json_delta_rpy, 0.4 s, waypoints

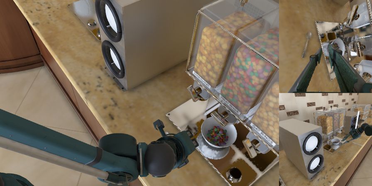R 667 -212 126, 63 22 -74, 77 -26 58, 30. Camera 285 -474 954, 35 51 -79, 82 -57 0

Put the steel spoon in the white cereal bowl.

{"arm": {"position": {"x": -26.8, "y": 7.8, "z": -32.1}, "rotation": {"roll": -3.9, "pitch": 26.8, "yaw": -8.6}, "grip": 0.17}}
